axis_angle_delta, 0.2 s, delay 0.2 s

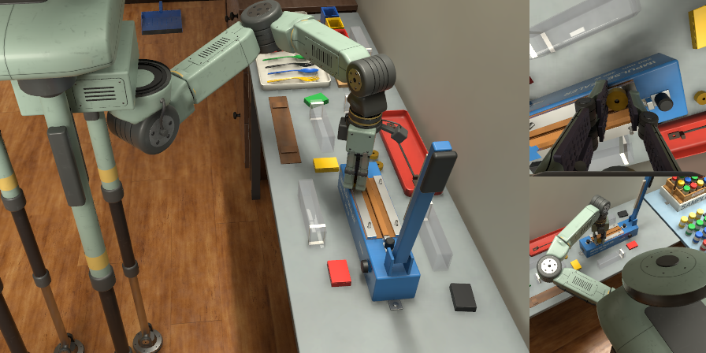R 658 -101 100, 0 0 -100, 36 93 0, 23. Base. Camera 354 -1019 921, 9 75 -66, 99 -11 1

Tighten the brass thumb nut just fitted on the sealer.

rotation: 0.00 0.00 -1.00 56.5; gripper: 1.4
base: 0.0 0.0 0.0
